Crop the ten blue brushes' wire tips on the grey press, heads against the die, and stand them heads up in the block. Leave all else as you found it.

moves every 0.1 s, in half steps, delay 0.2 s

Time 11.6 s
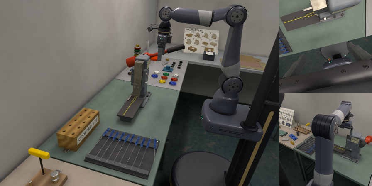C528 R534586527500600500524500597110e618524517

hold
B500504500
B499515500
R501500498 B499529500
R500498494 B498542500
B498552500
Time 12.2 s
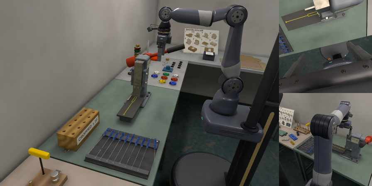C528 R534586525500600500525500597110e617524514

B497557500
B497558499
B498557499
B498551500
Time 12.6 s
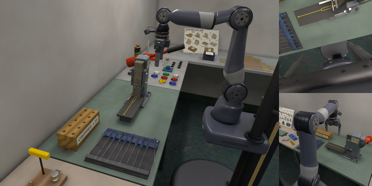C528 R529586500500600500524500597110e613524493

B498541500
B499529500
B499514500
hold
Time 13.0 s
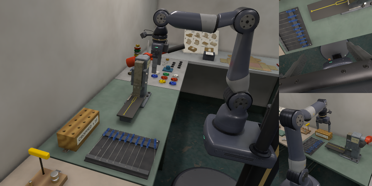C528 R524586479500600500525499597110e608524471

hold
hold
hold
hold
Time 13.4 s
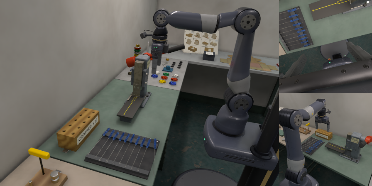C528 R524586478500600500525500597110e608524468

hold
R500500500500502500460
R497506497500506500460
R491514492500512500460
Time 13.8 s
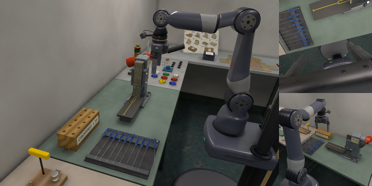C528 R524586478500600500525500597109e607524468

R483526486500524500460
R475534480500534500460
R472538477500536500460
R474538477500536500460
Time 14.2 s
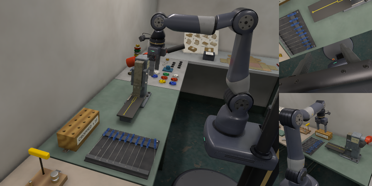C528 R521591475500600500538499592072e605525468

R472538477500538500460
R470538478500538500468
R468540476501538502500
R465542475501536502500
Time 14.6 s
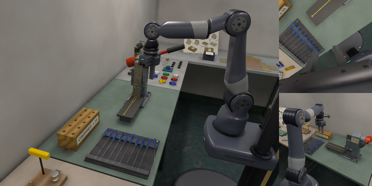C528 R514599470501600501563499578036e598526467

R463544474498536501500
R460546472498536501500
R455548470501538502500
R451548469501538502500
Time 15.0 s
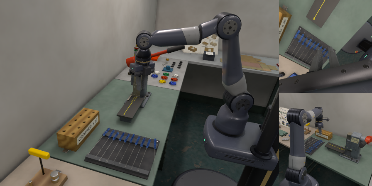C528 R507608465501600500580499560018e589530465

R449550470500538500500
R446552468500536500500
R442554468501536502500
R440556466501538502500
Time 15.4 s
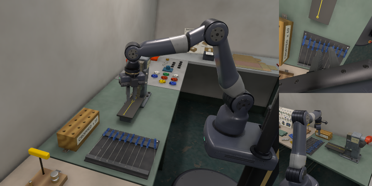C528 R495620457501600501595499531018e576537463

R435556465498538501500
R433558464498536501500
R433558464501536502500
R435560464501538502500
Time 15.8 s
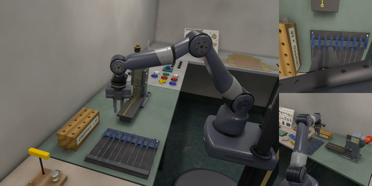C528 R480633449501600500600499503018e562548459

R442568468501536502500
R453574475501532502500
R473562485499522502500
R492544494499512502500
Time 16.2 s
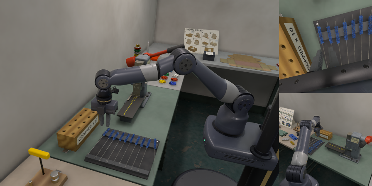C528 R466648441501600501597499475018e548567454

R500520500
R502506501
hold
hold
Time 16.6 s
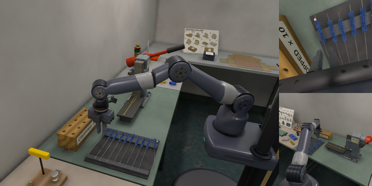C528 R464656439500600501594500467018e544575453

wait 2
R502496501
R503496503
R503496503
hold
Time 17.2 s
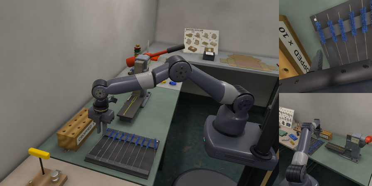C528 R464656439500600501595500467018e544575453

hold
R504512501
R504526501
R504530501
R502526501
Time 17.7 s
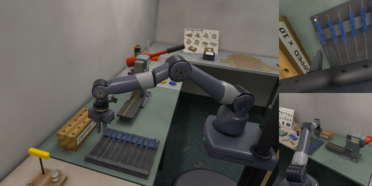C528 R464657440500600501595500467018e544575453

R502514501
hold
hold
R502498499500500500482
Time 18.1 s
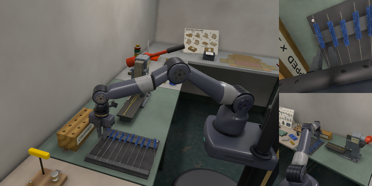C528 R464663440500600501595500467018e543577453

hold
hold
hold
hold
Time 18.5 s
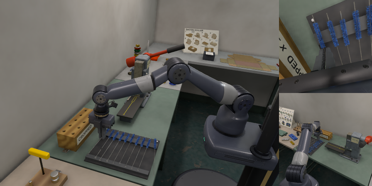C528 R464663439500600501595500467002e543577453

hold
R501480502
R503458503
R508440512
R514432527
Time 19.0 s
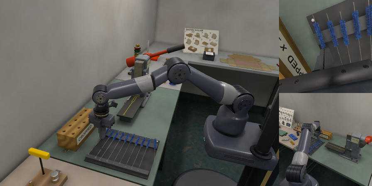C528 R464661439500600501595500467001e543576453

R526450551
R537474574500498500500
R544490589
R548498596500498500500
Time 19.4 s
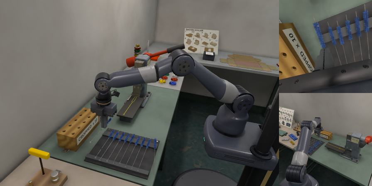C528 R467649445500600501595500467001e548567456

R549502598500498500500
R548502596500498500500
R548502596502498499500
R548502596502498499500
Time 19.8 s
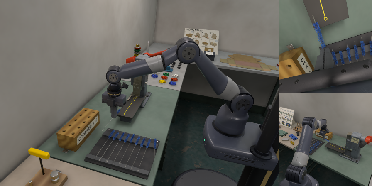C528 R477649466500600500595500469001e554557466

R548502596500498500500
R548504596500498500500
R544506589502498499500
R540512582502498499500
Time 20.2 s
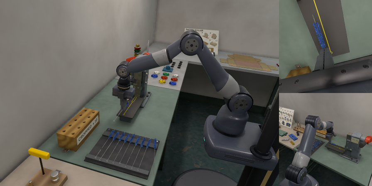C528 R485650485500600501596500470001e560551476

R529514562
R517512541
R508508519
R504502505
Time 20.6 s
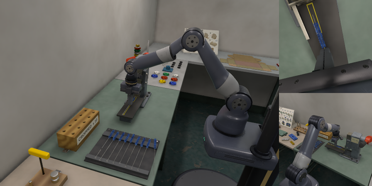C528 R494652505500600501596500472001e563550484

hold
hold
hold
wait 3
R502500501
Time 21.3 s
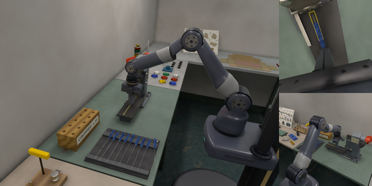C528 R495654507500600501596500472001e563550486

R504502505
R505502509
R503500511
R503500511
R505500511
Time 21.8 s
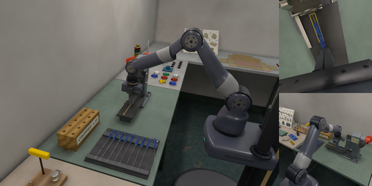C528 R496654509500600501596500472001e563550486

R505498511
R505498511
R505498511
R505498511
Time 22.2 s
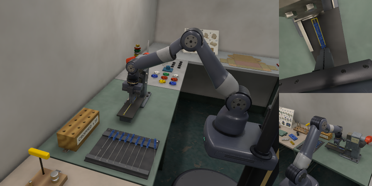C528 R496654511500600501596500472001e563550487

R503498511
hold
hold
R502498501501500502517
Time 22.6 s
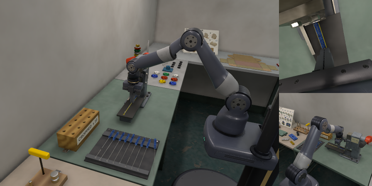C528 R497654513500600501596500472001e564551489

hold
R502496501
R502492499
R504478499
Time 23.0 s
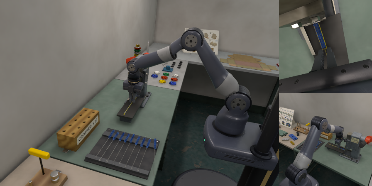C528 R497654513500600501596501472010e564550489

R510462497
R531446493
R555438487
R573432484
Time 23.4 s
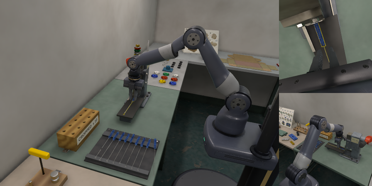C528 R498648513500600501596501472018e566548488

R580430482
R582426488498500499500
R582424496
R578424510
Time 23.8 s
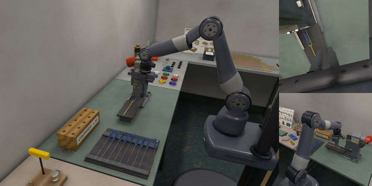C528 R514633510499600501596501472018e581536483

R573422526
R563422541
R555424556
R548428567
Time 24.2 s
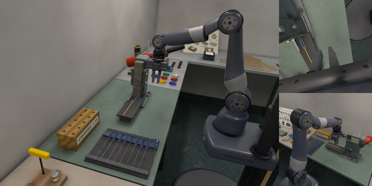C528 R530617513499600501596501472018e599527479

R541430573
R538432576
R540432578
R540434576
